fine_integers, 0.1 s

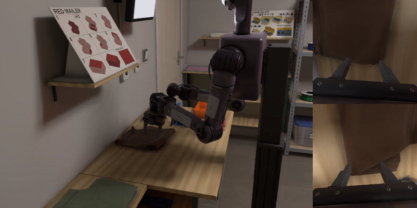R 477 -146 866, 21 1 -98, 98 -2 21, 67. L 486 45 866, 21 -1 -98, -98 2 -21, 68. Base. Camera -115 1338 1512, 38 -87 -32, -92 -39 -2
47687,-14554,86591,21309,20930,2366,6704,48626,4451,86624,-20964,21334,-2387,6849,0,0,0

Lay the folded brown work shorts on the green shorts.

45623,-15307,86256,21475,21047,1926,6704,46759,4176,86288,-21097,21500,-1927,7049,-6,-9,-1
